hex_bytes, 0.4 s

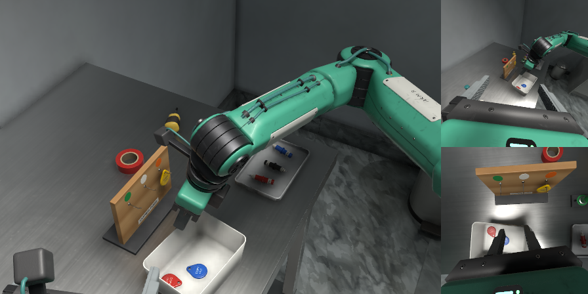R -61 715 573, -30 94 15, 37 -3 93, 42. L -134 479 300, 3 46 89, 99 10 -9, 110. Camera 823, 0 69 72, 100 0 0

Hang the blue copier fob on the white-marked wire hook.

62A5E08F585F5357019F37FE8017F9800800800000
